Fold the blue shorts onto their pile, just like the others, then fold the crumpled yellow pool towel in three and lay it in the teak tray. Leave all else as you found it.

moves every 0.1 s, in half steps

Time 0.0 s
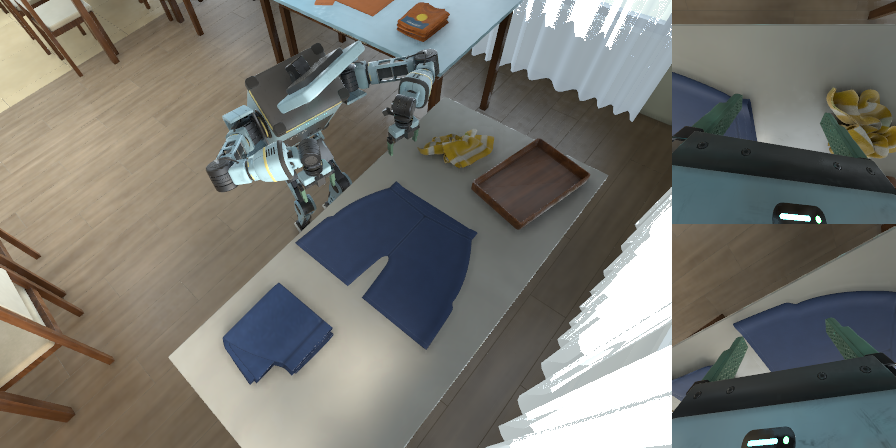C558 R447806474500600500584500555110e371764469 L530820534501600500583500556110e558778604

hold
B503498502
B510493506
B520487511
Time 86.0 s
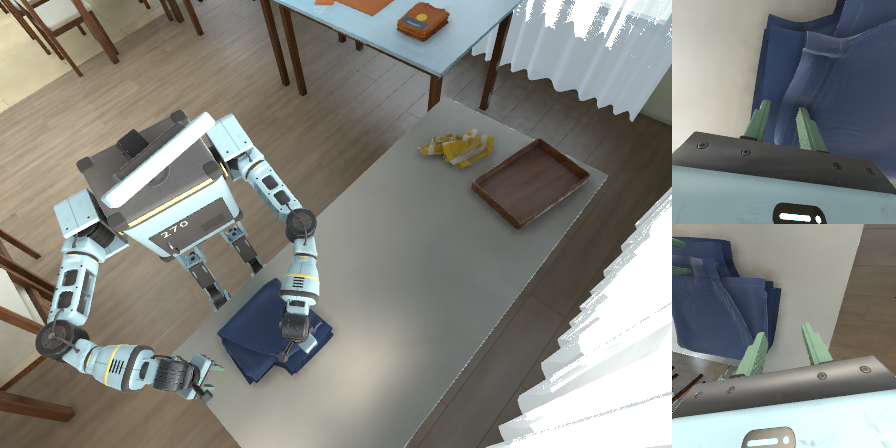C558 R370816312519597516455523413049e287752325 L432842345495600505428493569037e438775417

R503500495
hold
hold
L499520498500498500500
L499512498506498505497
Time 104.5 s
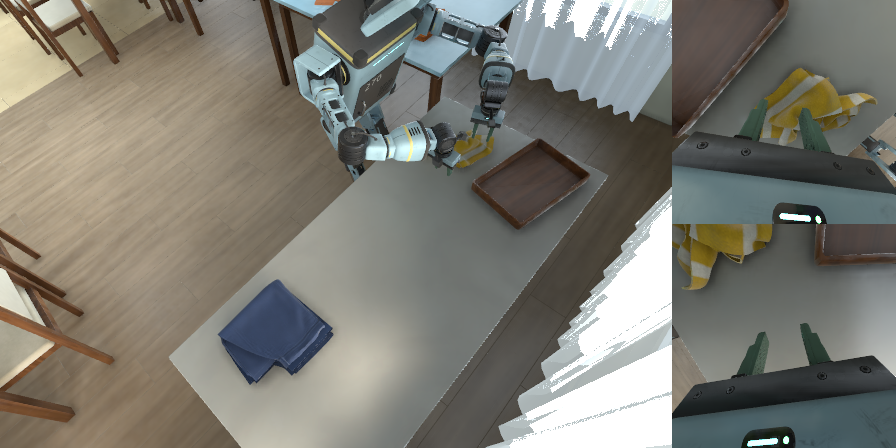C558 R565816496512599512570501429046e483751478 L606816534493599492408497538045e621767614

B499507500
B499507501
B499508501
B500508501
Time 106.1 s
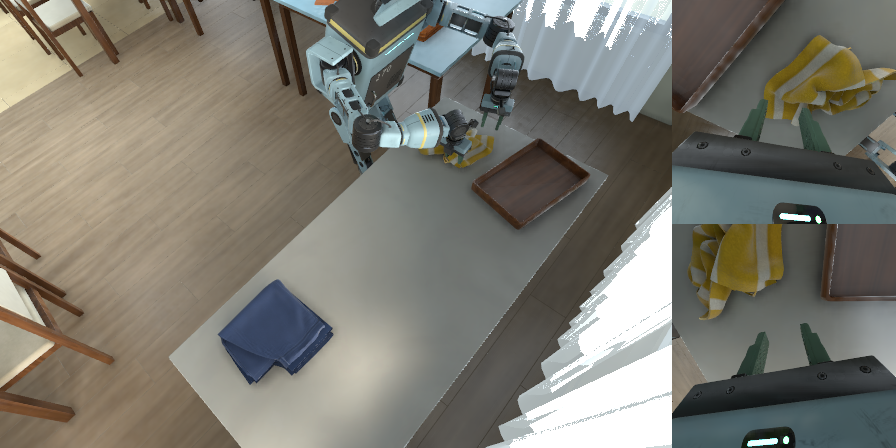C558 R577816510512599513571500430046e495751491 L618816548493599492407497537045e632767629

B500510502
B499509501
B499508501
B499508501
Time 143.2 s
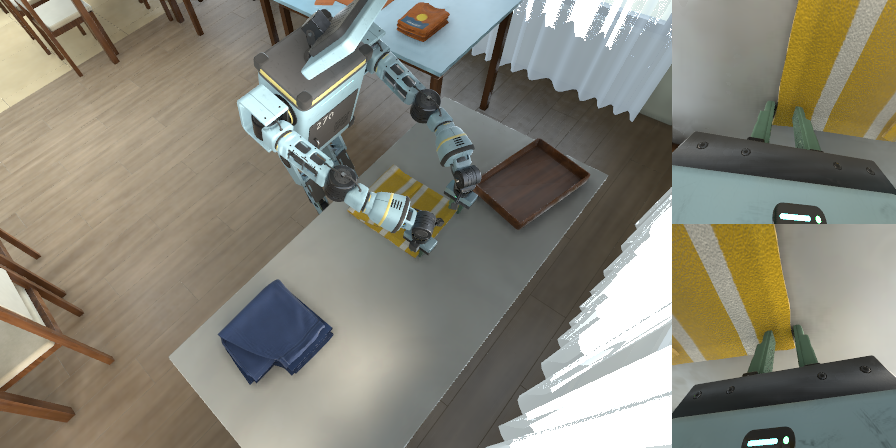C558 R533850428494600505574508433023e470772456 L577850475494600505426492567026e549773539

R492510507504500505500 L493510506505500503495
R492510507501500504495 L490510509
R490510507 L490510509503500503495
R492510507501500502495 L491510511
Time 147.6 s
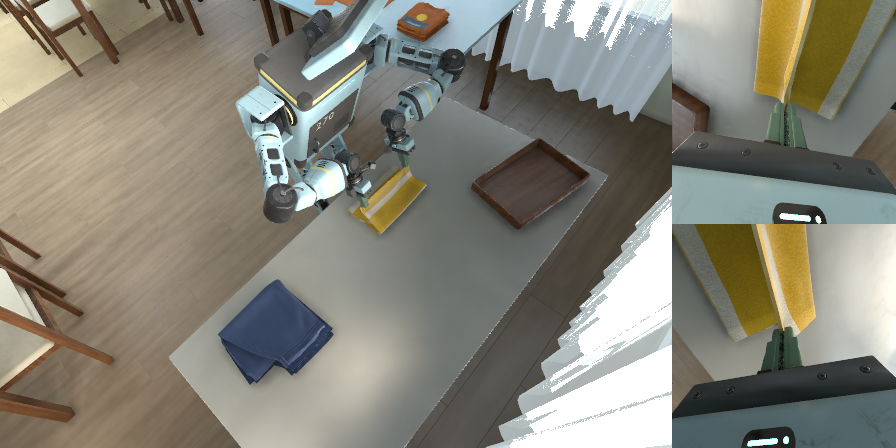C558 R489827469523595479570468436004e426753427 L532827516523595478430532564003e577761577

R471528523491500492500 L474528526493500492500
R473530522491500490500 L474532524493500490500
R473534522491502490500 L475536522490500488500
R473538522491502490500 L477538521490500488500
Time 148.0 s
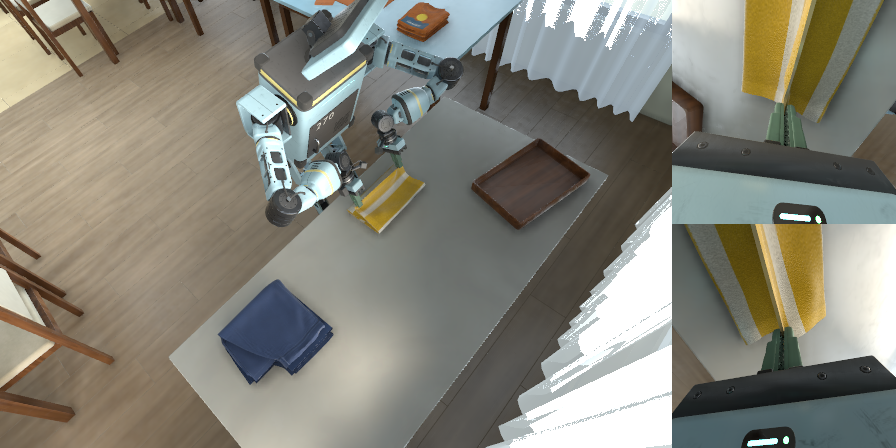C558 R482835475530591472566458438003e426761428 L526835522530591472433542562003e575768575

R477540521491500490500 L477538521491500490500
R478536519491500492500 L478536519491500492500
R482530516494500493500e509532510 L484530515494500493500
R486524510494500493500 L489524512496500493500
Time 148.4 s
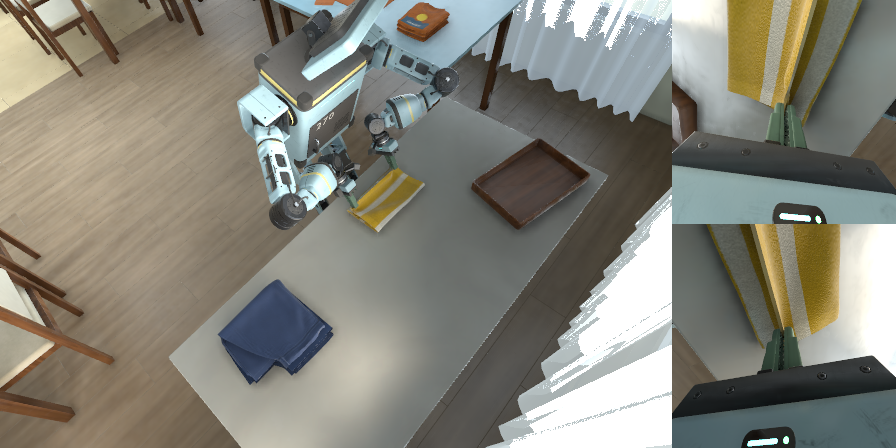C558 R478841478535588467564452440003e428770430 L522841525535588467436548560003e571777573

R493514504 L495514506
L499504502
R500500500
hold
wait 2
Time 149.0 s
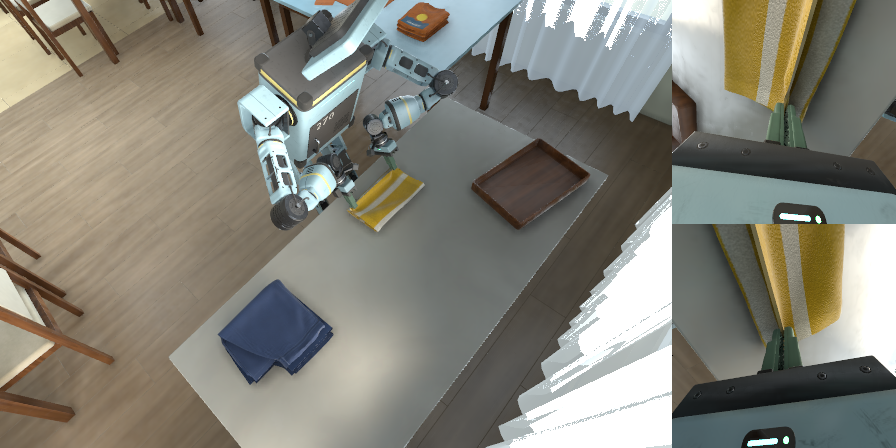C558 R477843479537586466563450441003e428772431 L521843526536587466437550559003e570778572

R499502504509500508500 L500504506507500508500
R496504509516500518527 L499506511515500516527
R493502512519500522500 L494502514518500520500e513476515
R488498516519500522540 L488496516519500522540e511478509
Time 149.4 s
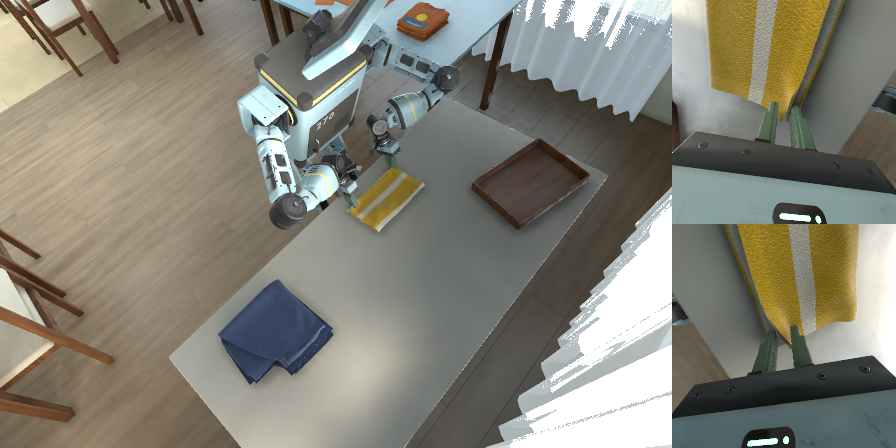C558 R476844481526593476568464436027e428769430 L520844528526593475432536564025e572776575

R486492517516500518533 L486492515518500518534e509482508
R485490513513500515500 L485490513515500514500e506490505
R493486506509500508500 L490484503509500510500
R497488503506502505500 L495486497
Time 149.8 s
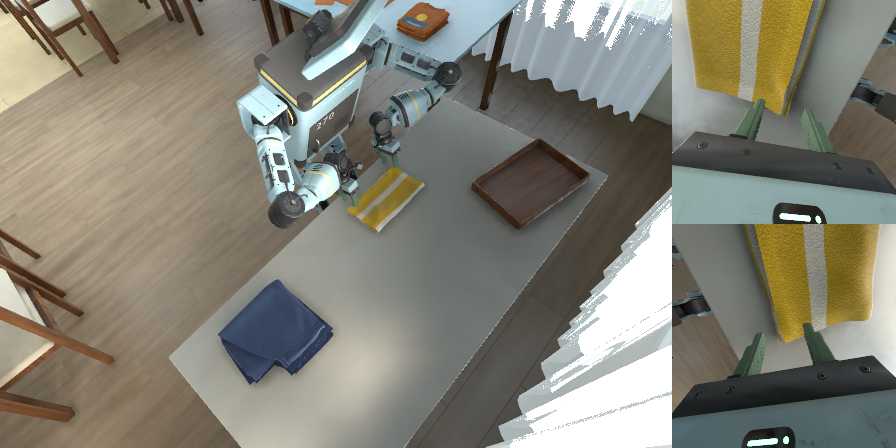C558 R474842483518597483571476434052e428766429 L518842530518597484429524566052e574773576

R502484499 L497486490501502502500
R502488499 L498488492501502502500
R502492501501500502500 L498494494
R501498502 L499498498
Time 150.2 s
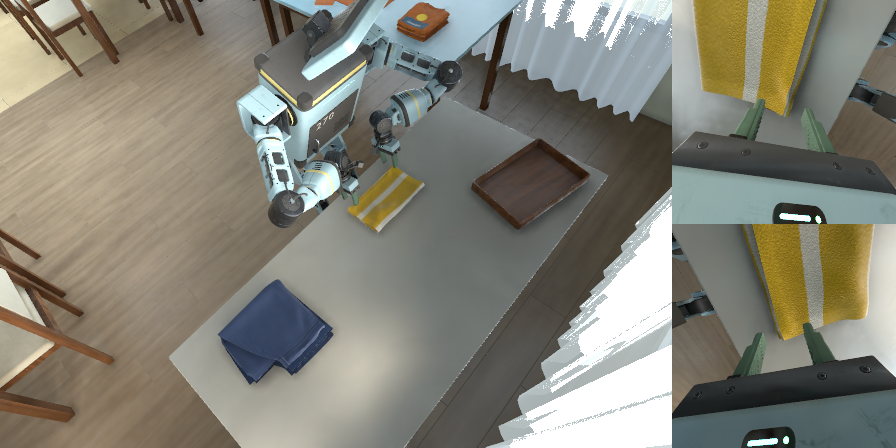C558 R475839484516597484571477433052e428764429 L517839529516597484429523567052e574771575

R500500500
hold
hold
R500506500 L499506498
R502514499 L499514496502500501500
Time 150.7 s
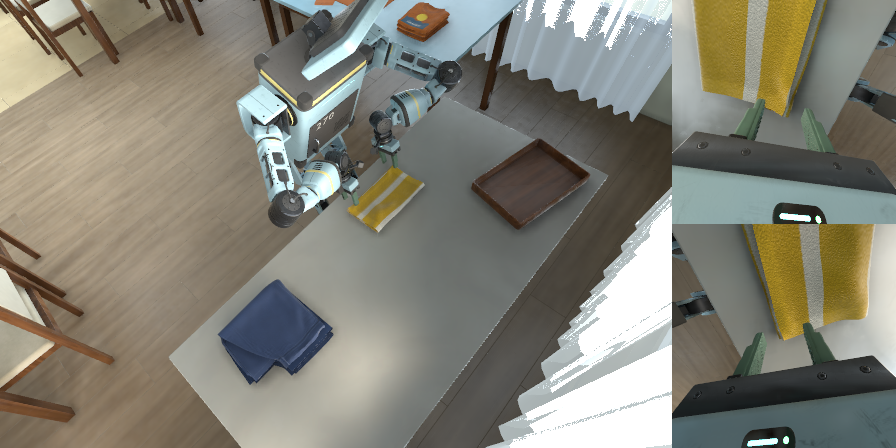C558 R475839484516597485571478433052e428764429 L517839529516597484429523567052e574772575

R504522501502500501500 L499522496
R504524501503500503500 L498524494502500501500
R504526501503500503500 L498526492501500504500
R506526500 L498526492501500504500
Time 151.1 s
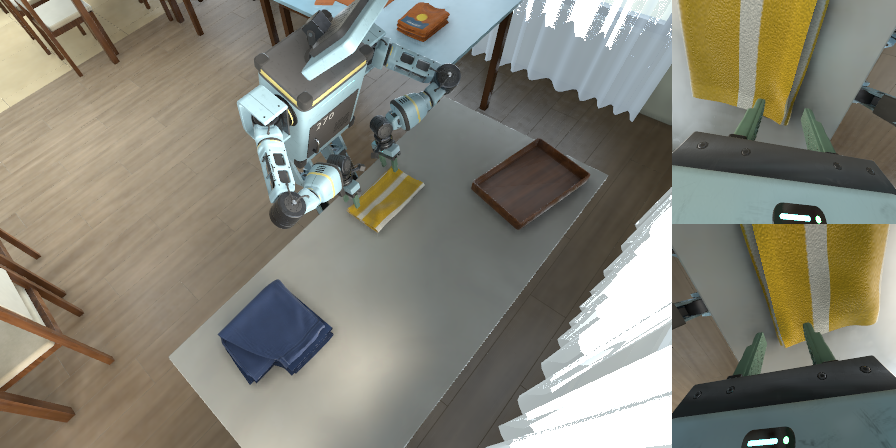C558 R476844484514598486571480433052e428767429 L517844527515598486429520567052e573774574

R507526502502500501500e509508504 L498526494503500503500
R505524503502500501497 L496524493
R504520501502500501500 L498520494
R504514499501500502495 L501514496501500502495
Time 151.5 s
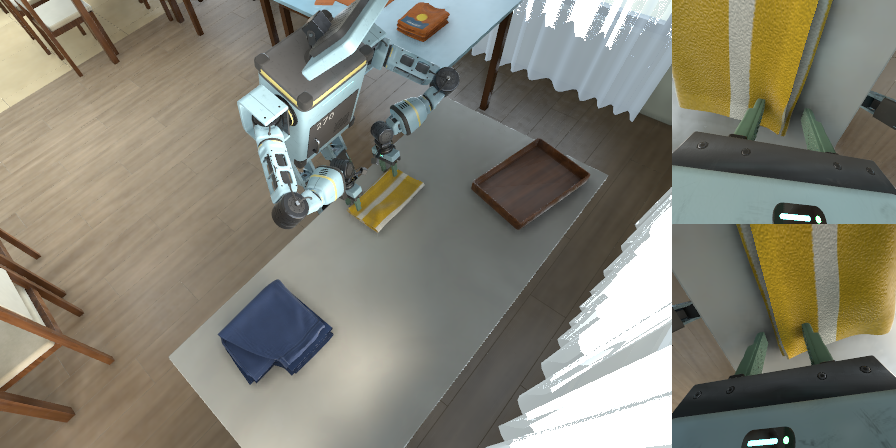C558 R477850484513598488571482432049e430769430 L516850526513598488429518568052e571777574

R505508496500500500500 L503508495500500500500
R505506496498500499495 L506508492497500497495
R508504493496500495500 L508508491494500495495
R508504491496500493495 L509508489494500493500
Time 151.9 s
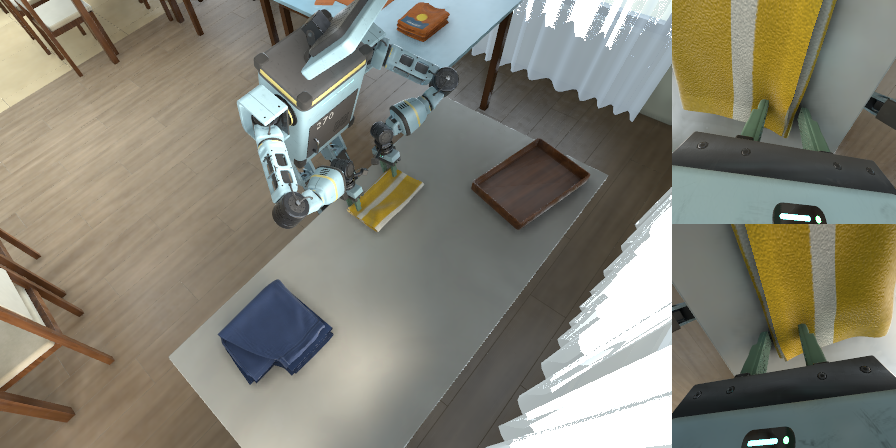C558 R477850484514598486571480433040e430770431 L517850525514598487429519568042e571777573

R510506491493500492500 L511508488493500492495
R508504491494500493495 L513508488491500492500
R511506488494500495500 L514508490492498494495
R509506489496500495495 L515510487494498493500
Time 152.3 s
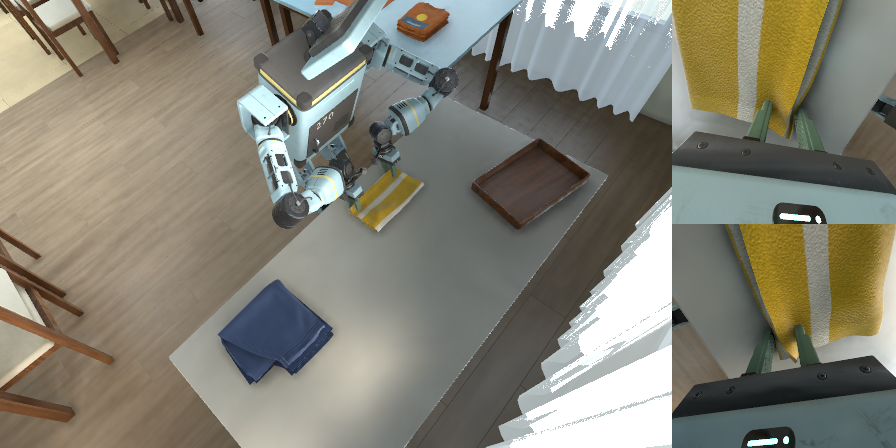C558 R479850482519597482570474434030e430770431 L518849524518597483430525567033e571778573

R511506488 L513508488496500495495
R508506491499500498495 L515510487
R507506490 L512508490498500499495
R504506493500502500495 L514508490
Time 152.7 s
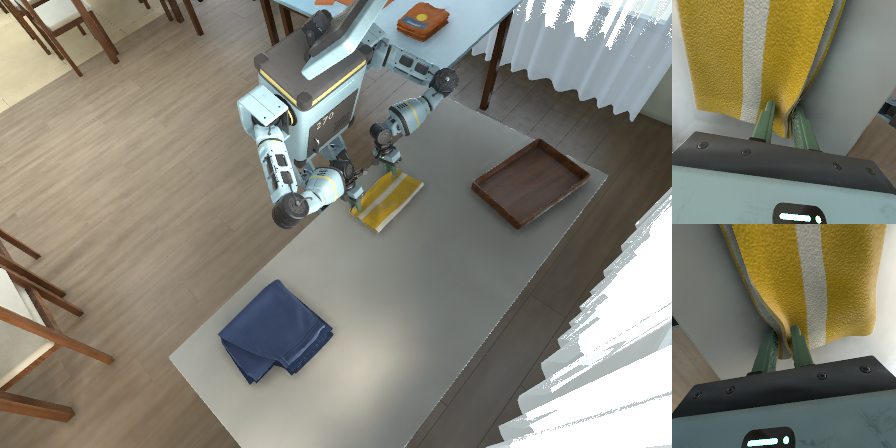C558 R480850481521596481570472434020e430770431 L519850523519596482430526567025e571777573

L508508493498498499495
R501506496499500502495 Le499496496
L504506499499500498495
R499506498501500502495
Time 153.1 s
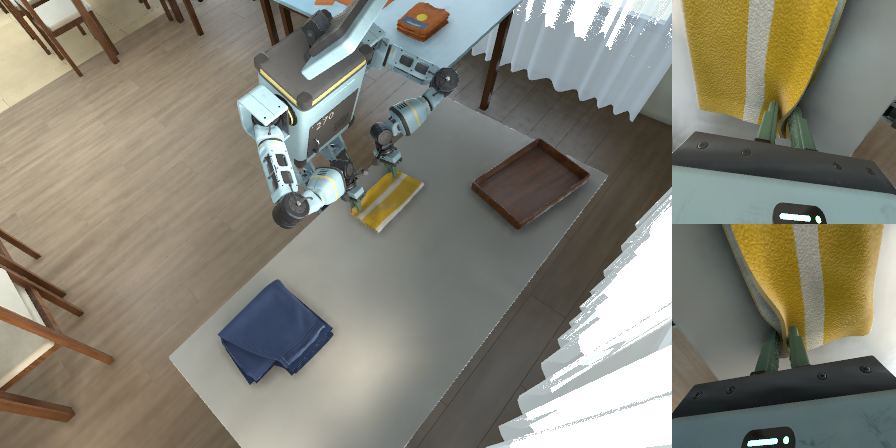C558 R480850481520596481570472434015e430770431 L520850522520596481430528566017e571776572

R499506498 L502508499500500500495
hold
L502508501502500501495
R499506498500502500496
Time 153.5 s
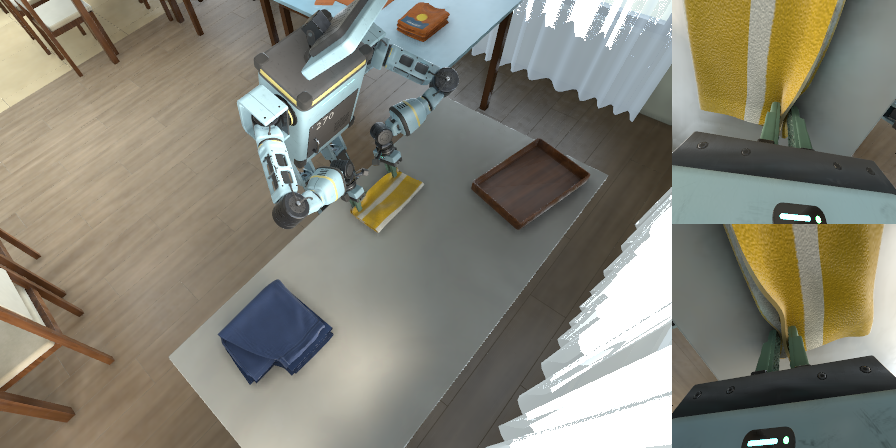C558 R481850481520596481570472434013e430770431 L520849522520596480430528566012e571776572

L501510502502500499497
R499506498501500502500
L501510504502500501497
hold
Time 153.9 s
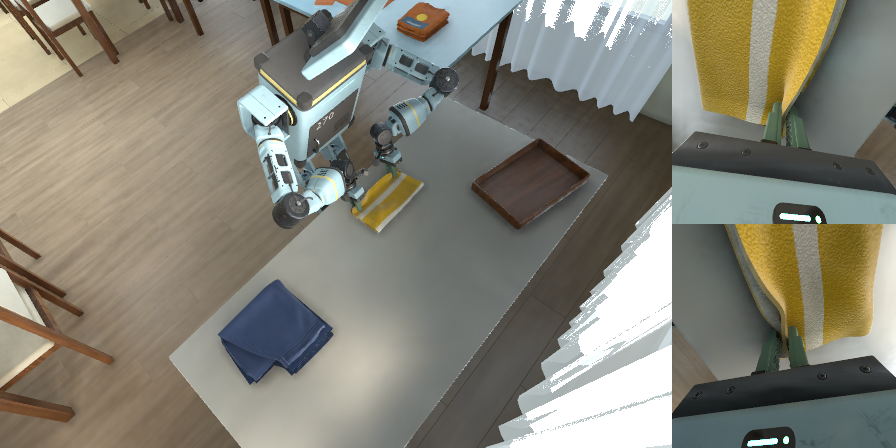C558 R481850481520596481570472434013e430770431 L520849522521596480431529566008e571776572

L499510504
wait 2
R501500498 L501504504
R503490495 L504494501
R506478492500500500505 L508482498
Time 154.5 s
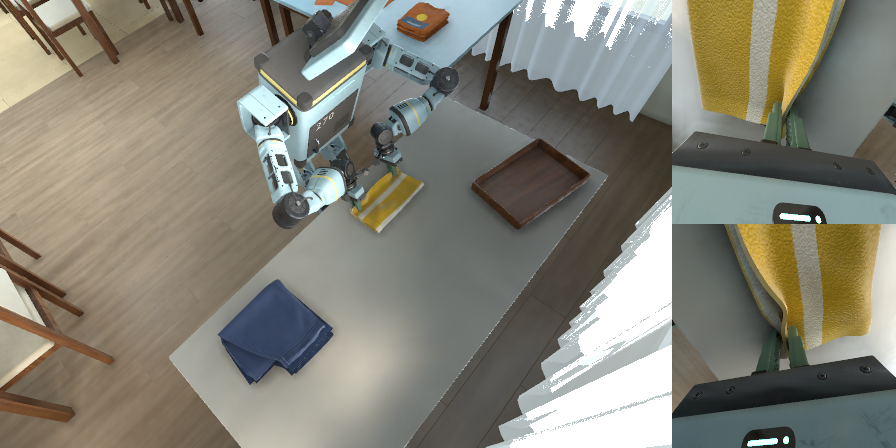C558 R481849480520596481570472434013e430770430 L520849522520596481431528566008e571776572

R509468489 L510470493
R509462489500500500505 L512462490500500500497
R511460488e502466493 L512458490
R513458488e505462494 L514456490
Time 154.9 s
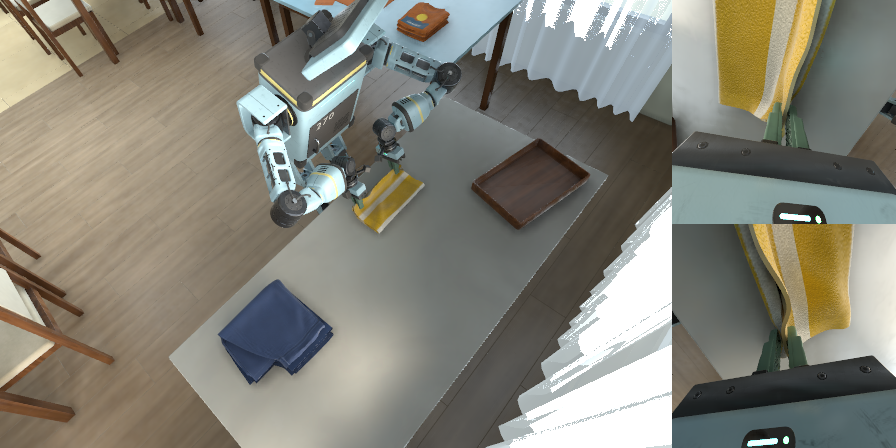C558 R483841478521596481570472434012e430764429 L522841520520596481430528566007e573771573

R513456488 L515456487
R514454485 L517456487
R516458485 L516458485
R520458484 L522458483
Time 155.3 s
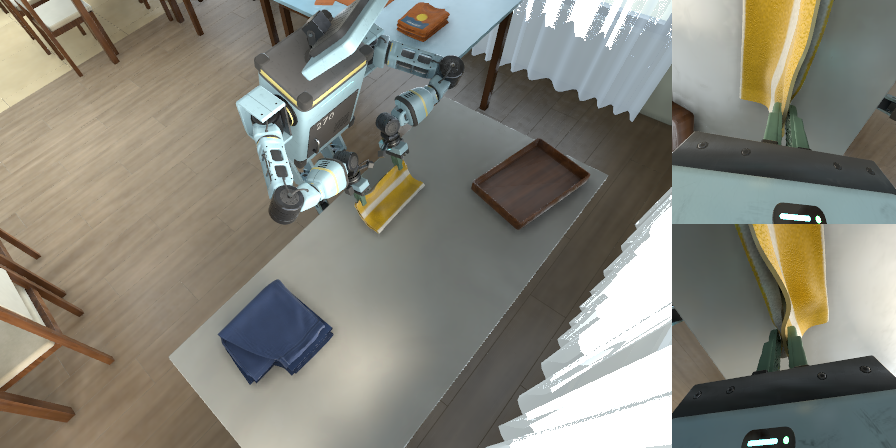C558 R486831475521596481570472434012e429757428 L526831517520596481430528566007e575764573

R522458481498502501500 L525458480
R527456478498504501500 L533456476499502498500
R533454476498504499500 L538454472499504498500e507460508
R538454474498504499500 L543452469497504497500e507458510
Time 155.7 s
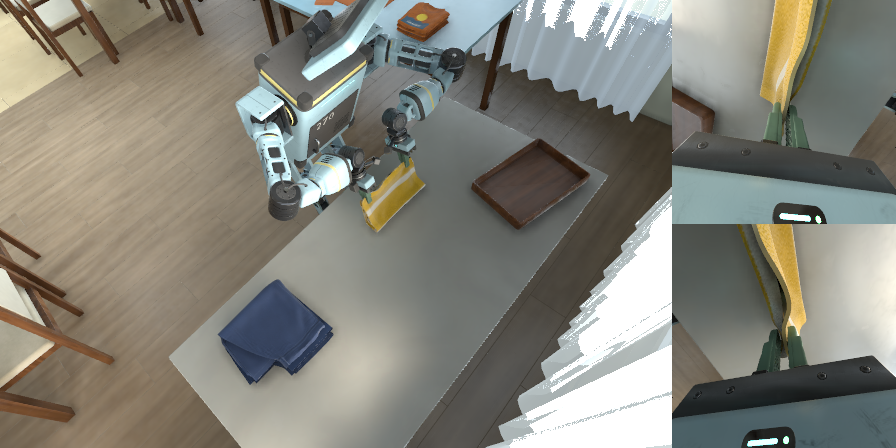C558 R492821471521596480568471433011e430750428 L532822512520596480431528567007e576757575

R540454472497506497500 L548452465497506497500
R542458471497506497500 L552458464497506497500
R545458470497506497500 L553458462495506497500
R546464472497506497505 L553464462496506495500
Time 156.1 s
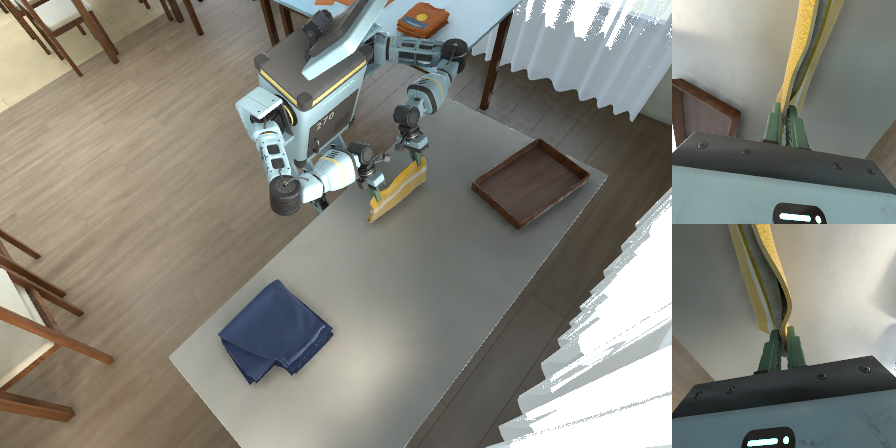C558 R500813465522595477565469431009e432745428 L542813505521595478434531569007e578751577

R546468472495506497505e521476506 L556468463496506495500
R545474470495506497500 L556474463494506495500
R548478471494506495505 L556478463494506495500
R552482470494506495500 L561480459494508495500e498486501
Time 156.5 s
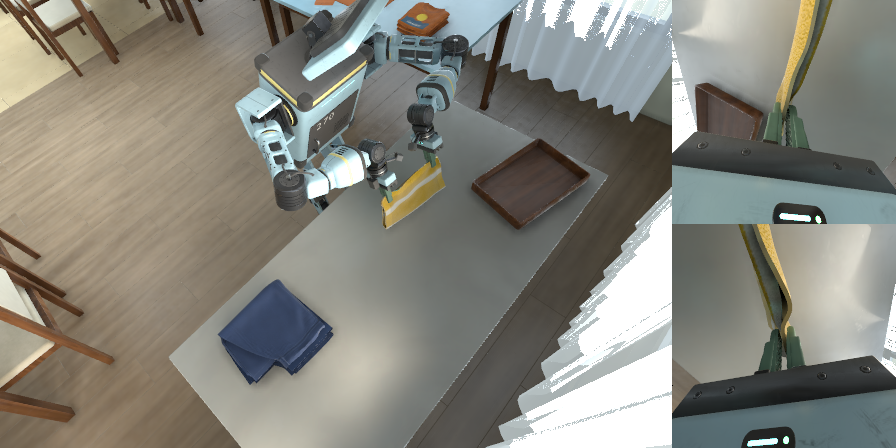C558 R512806458523593473561464429008e437741430 L555806496523594473439535571007e578748578

R558482469494506495500 L565482458494508495500
R562482469494508495500 L571482456494508493500
R564486469494508495500 L571486458492508494500
R566486468492508494500 L574484455492508494500
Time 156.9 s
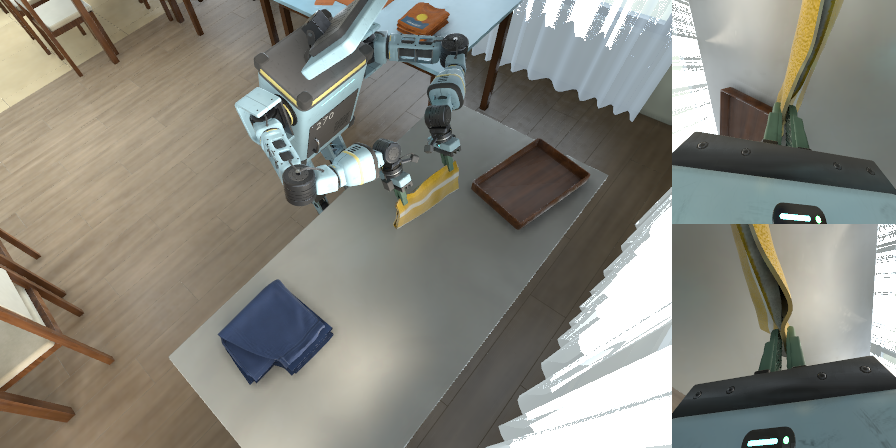C558 R524802451524592468556460428008e444740433 L570802487524592468444540573007e578746578

R566484470491508492500 L576486455492508494500
R566486470492508494500 L574486455491508492500
R566486470492508494500 L575486457491508492500
R566488470492508494500 L573486458492508494500
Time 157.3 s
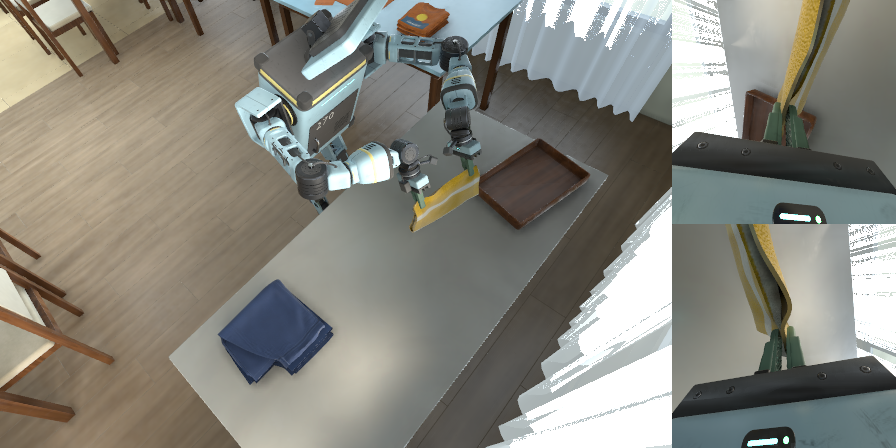C558 R539799445526589461550454427008e454740438 L586799477526589462450546573007e577747574

R563488473492508494500 L572488460490508495500
R559490474492506494500 L566490462490506495500
R555490475492506494500 L563492465492506494500
R550492477494506495500 L555492467494506493500
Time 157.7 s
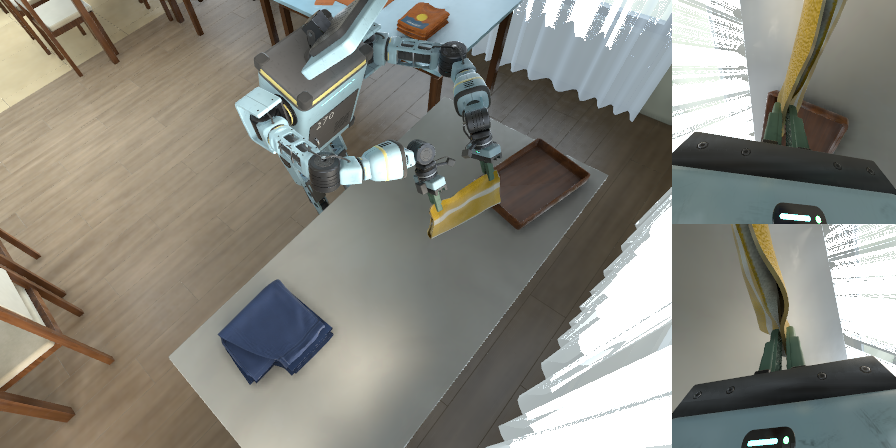C558 R552796439527585455544448427008e463741445 L601797469527586456455552573007e575749569

R544494481495506497505 L550490473494506495500
R537494485495504497500 L541492478494504495500
R528494490495502497500 L534494482495504497500
R517496493497502497500 L521496488
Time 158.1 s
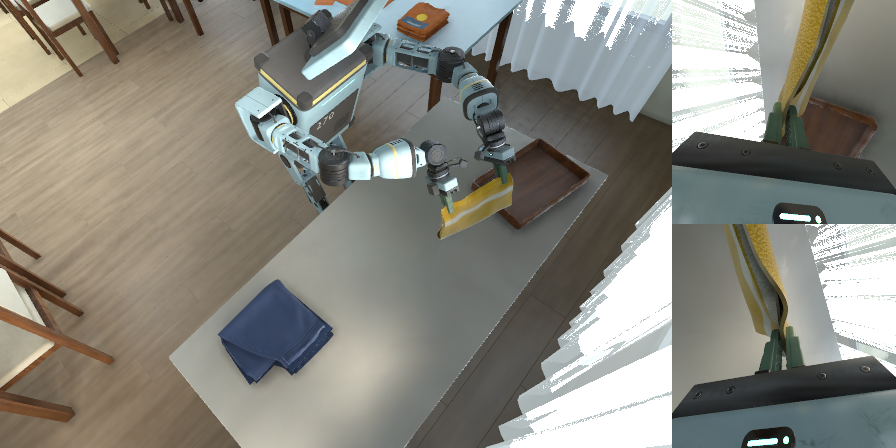C558 R559795436527584452542445427008e469742451 L609795464527584453459555573007e572750563

L508498493498500499500
hold
hold
L501500502499500498500
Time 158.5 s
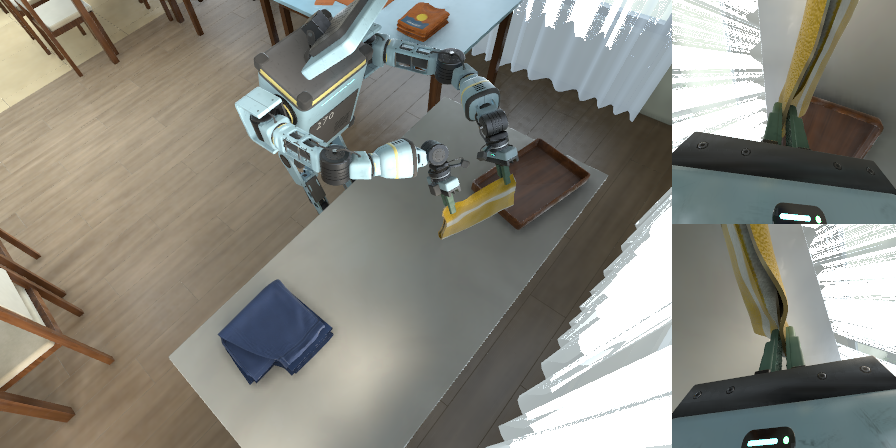C558 R560795435527583451541444428008e470742451 L611795463527583451459556572007e572750563

hold
R499500498
B501502500
B502506501
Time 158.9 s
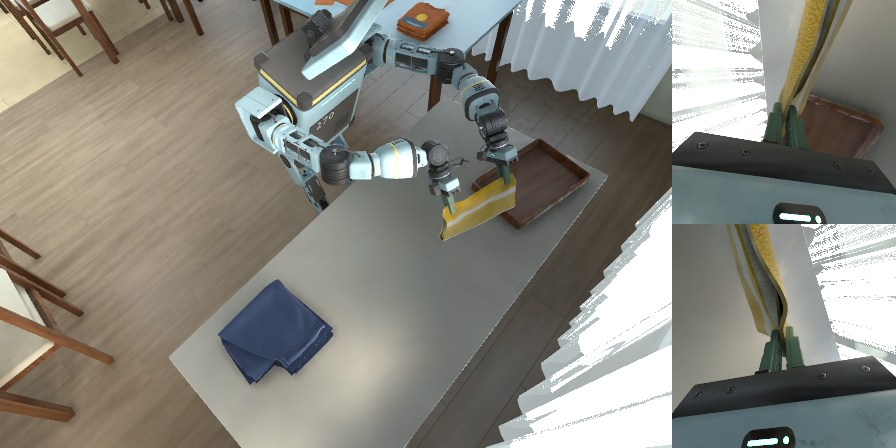C558 R561795435528583451540444428008e470742451 L611795463528583452459556572007e572750563

B504511502
B506515503
B508519503
B509524504
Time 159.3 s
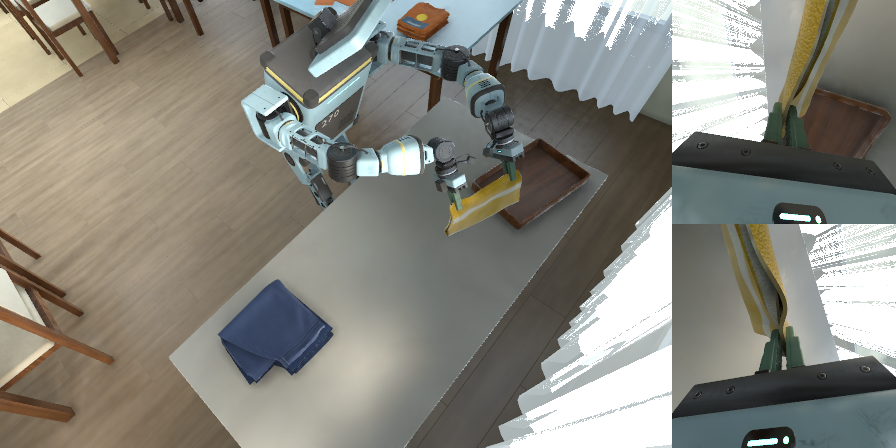C558 R567795438528583452541444428008e477742454 L618795467528583452459556572007e578750567

B511527505
B512530505
B513533505
B514535506
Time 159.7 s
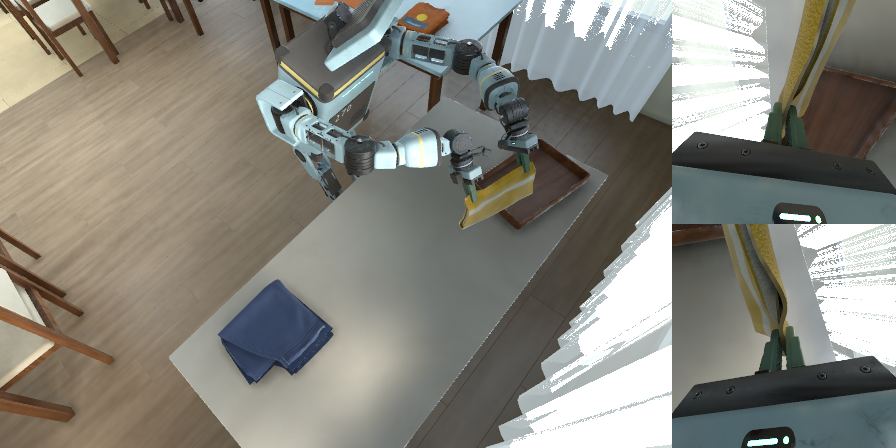C558 R580795445528583452542444428008e490742460 L629795474528583452458556571007e591750574

B514537507
B514538507
B515538506
B515537506
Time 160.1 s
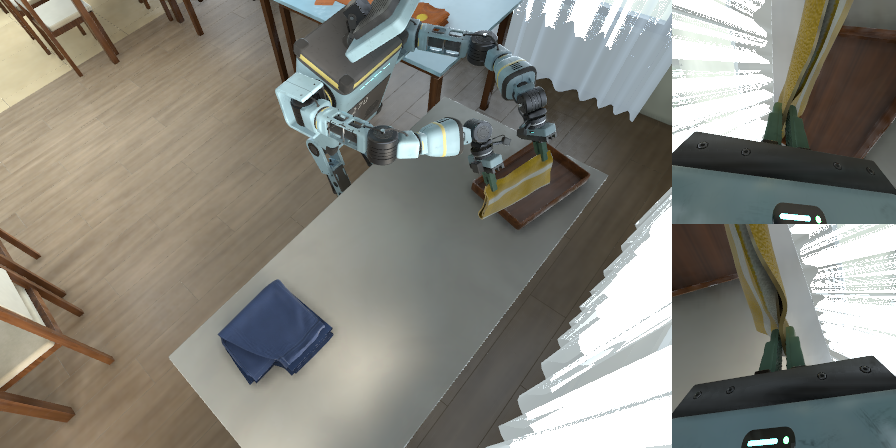C558 R600795456529583452543444429008e508742469 L649795487529583453456556570007e606750585

B515536506
B514535506
B513533506
B512531506
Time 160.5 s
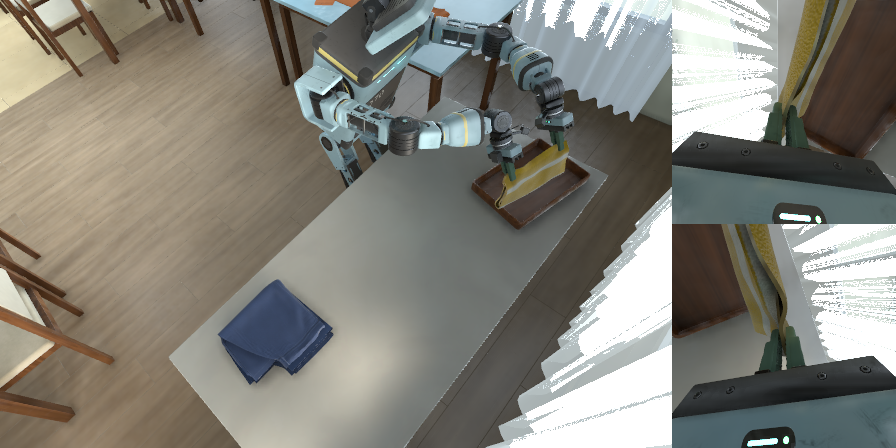C558 R617795466530583453545444430008e525742476 L665795497530583453455556570007e620750594

B511528505
B509524504
B507519503
B506515502
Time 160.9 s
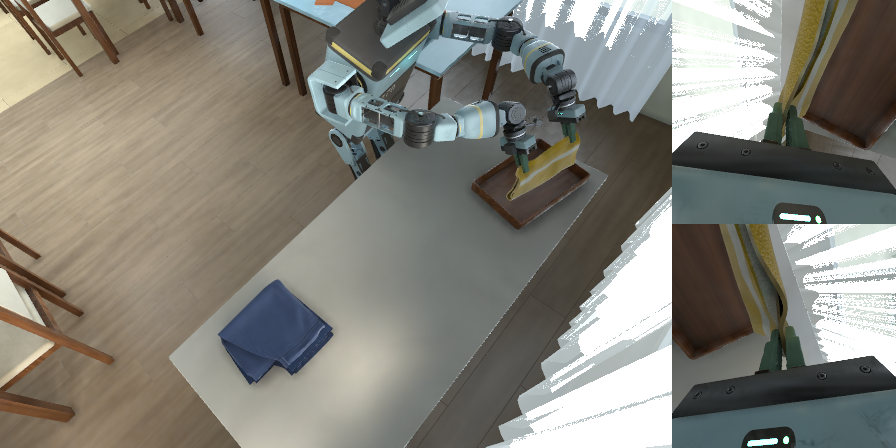C558 R629795473531583453546444431008e536742482 L677795505531583454454556569007e630750601

B505511502
B503506501
hold
hold
